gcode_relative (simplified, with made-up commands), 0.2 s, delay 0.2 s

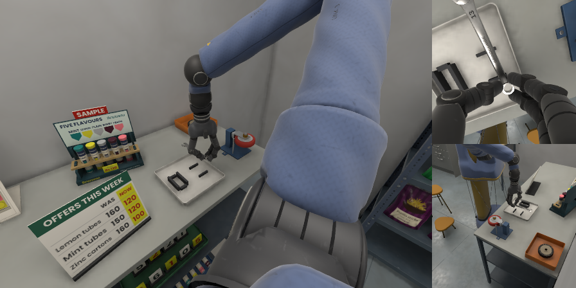R 426 -609 100, 0 -5 -100, -70 -72 3, 6, tips 0 -13 173, 15 14 179, -15 18 179. Base. Head -62 34. Camera 94 -87 580, 39 -73 -56, -88 -47 0

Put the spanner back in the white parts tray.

G91 G1 X-3.3 Y4.3 Z-6.5 A-0.4 B-0.1 C-0.5 S0.0
